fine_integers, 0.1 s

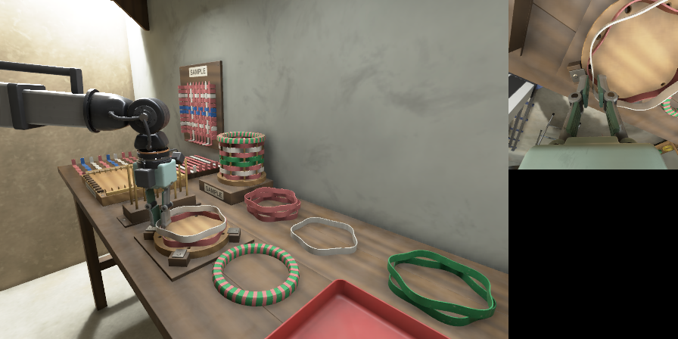R 567 -358 56, 0 0 -100, 57 -82 0, 13. Base. Camera 364 -893 327, 65 71 -28, 74 -67 0
56717,-35815,5603,29956,9456,-44,1321,0,0,0

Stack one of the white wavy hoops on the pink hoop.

56727,-35807,5566,29956,9447,-39,1700,-7,-1,0
